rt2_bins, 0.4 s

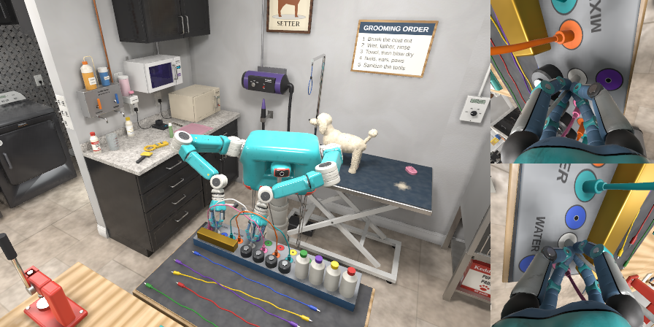R 467 -263 988, 45 2 -89, 67 -67 32, 0, tips 0 -3 121, 10 0 123, 0 10 123, -6 0 123. L 525 -77 989, 39 -19 -90, -89 -33 -32, 1, tips 0 4 122, 10 0 123, 0 -10 124, -6 0 123. Base. Camera 1495 82 1923, -86 -17 -48, -19 98 -1

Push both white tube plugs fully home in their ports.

0 128 129 132 128 128 128 255 128 128 128 128 128 128 128 128 128 128 128 128 128 128 128 128 128 128 255 128 125 126 125 128 124 128 131 124 131 128 124 128 128 128
